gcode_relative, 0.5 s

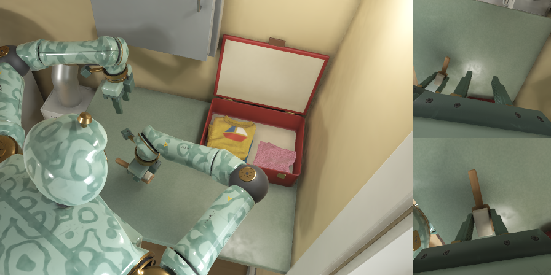R 371 77 72, -2 22 -98, 99 15 1, 37. L 467 235 191, 2 -5 -100, 92 39 0, 45. Base. Camera -27 -379 1114, 50 30 -81, 61 -79 8

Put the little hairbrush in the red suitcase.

T1 G91 G1 X32.2 Y-21.9 Z22.9 A0.4 B-0.1 C-7.7 S28.4
